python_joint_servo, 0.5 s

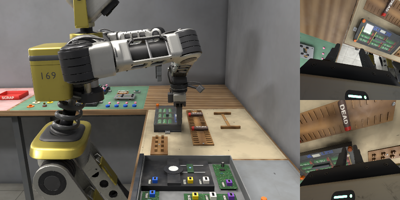R joints 96 -16 -114 76 -77 67 -85, 360 142 51, 0 0 -100, -13 -99 0, 21. L joints 88 97 -82 119 93 -96 23, 307 428 171, 0 0 -100, 1 -100 0, 60. Torso joints 375. Base. Camera 177 -937 449, 6 96 -27, 100 -7 -3
right.servo_j([1.676, -0.276, -1.993, 1.327, -1.350, 1.162, -1.477])
right.gripper.move(0.021)
left.servo_j([1.534, 1.686, -1.424, 2.081, 1.628, -1.668, 0.404])
left.gripper.move(0.060)
torso.move(0.375)
base.move(0.000, 0.000, 0.000)

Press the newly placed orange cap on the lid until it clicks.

right.servo_j([1.692, -0.270, -1.978, 1.335, -1.341, 1.175, -1.477])
right.gripper.move(0.019)
